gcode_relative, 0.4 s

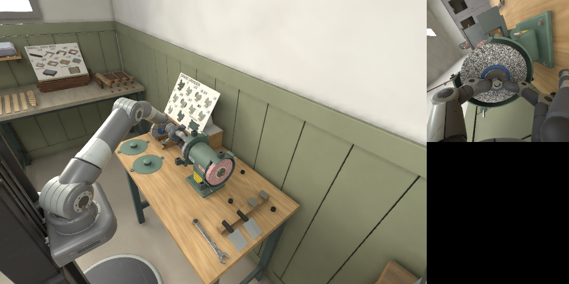R 637 148 168, 12 -98 -13, 45 17 -88, 22, tips 0 -24 158, 30 122 159, 0 22 161, -30 123 158. Base. Camera 125 -645 882, 52 62 -58, 79 -61 5

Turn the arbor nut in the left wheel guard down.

G91 G1 X4.2 Y-1.8 Z0.6 A-4.6 B11.0 C-1.7 S22.2
M100 (index) 0.0 1.6 0.0
